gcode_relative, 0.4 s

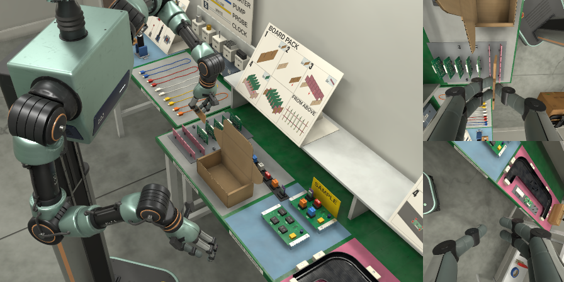R 441 -215 291, 46 15 -87, 89 -8 46, 20, tips 0 -19 145, 12 18 146, -12 18 146. L 238 437 234, -23 15 -96, -72 -69 6, 0, tips 0 9 144, 12 -6 146, -12 -6 146. Base. Camera 656 -916 1341, -20 72 -67, 96 26 0

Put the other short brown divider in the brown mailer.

T1 G91 G1 X-0.3 Y0.0 Z0.1 A0.0 B0.0 C0.0 S20.4
T2 G91 G1 X-11.4 Y-30.3 Z-10.3 A-1.1 B2.1 C-17.7 S0.0
